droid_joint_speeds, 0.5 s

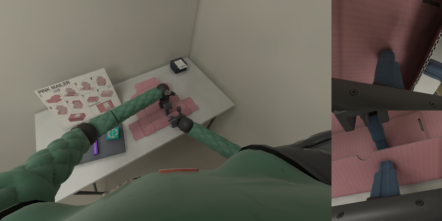R joints -7 35 -34 117 -2 -51 36, 565 -169 43, 68 19 -71, 27 -96 0, 0. L joints 42 10 -74 78 60 -88 -13, 624 -147 15, -30 -8 -95, -92 -25 31, 0. Torso joints 916. Base. Camera 124 -18 881, 52 -12 -85, -23 -97 0

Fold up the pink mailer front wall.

[0.03, -0.02, -0.01, -0.05, 0.01, 0.02, -0.01, 1.00, 0.00, 0.00, 0.00, -0.01, 0.00, 0.00, -0.01, 1.00, -0.001, 0.000, 0.000, 0.000]
